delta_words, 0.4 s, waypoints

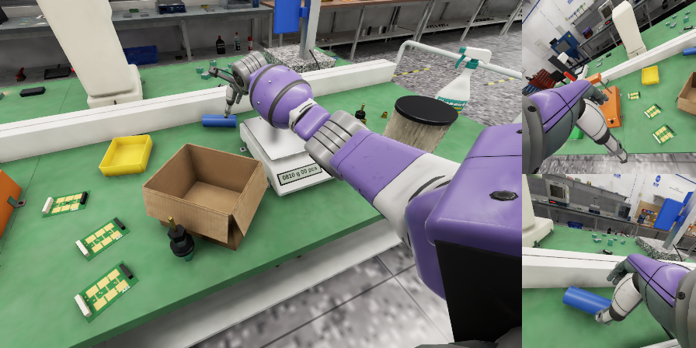R -106 352 687, -37 92 16, 5 -16 99, 65, tips 15 7 125, 21 87 126, 4 87 125, -12 88 122. L -325 53 83, 0 100 0, 69 0 -72, 96, tips 15 12 123, 21 -106 124, 4 -106 125, -13 -107 122. Camera 1155, 0 69 72, 100 0 0

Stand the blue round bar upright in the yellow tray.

R left 19 down 53 away 8 ccw 1 close 1t500500500i500500500r500500500
